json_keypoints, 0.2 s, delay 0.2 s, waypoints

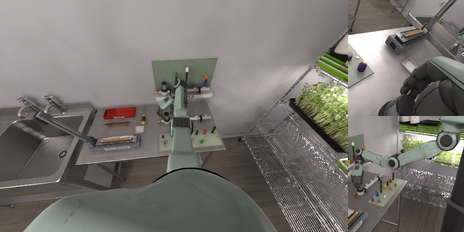R 611 337 107, 0 0 -100, -73 68 0, 51, tips 19 21 149, 30 91 150, 8 91 150, -14 48 80. Base. Head 25 51. Camera 99 33 818, 57 26 -78, 42 -91 0
{"arm": {"points": [610.7, 336.4, 226.6, 636.5, 312.6, 106.5, 584.8, 360.8, 106.7], "thumb": [19.3, 21.4, 148.6], "index": [30.5, 91.1, 150.3], "middle": [8.5, 91.5, 149.7], "ring": [-13.6, 48.2, 79.6]}, "base": [0.0, 0.0, 0.000], "head": [0.435, 0.890]}

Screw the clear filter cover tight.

{"arm": {"points": [610.7, 336.2, 226.5, 632.1, 315.9, 106.5, 590.1, 357.0, 106.5], "thumb": [19.3, 28.4, 148.6], "index": [30.5, 82.9, 150.3], "middle": [8.5, 84.5, 149.7], "ring": [-13.6, 48.2, 78.8]}, "base": [0.6, 0.0, 0.000], "head": [0.433, 0.890]}
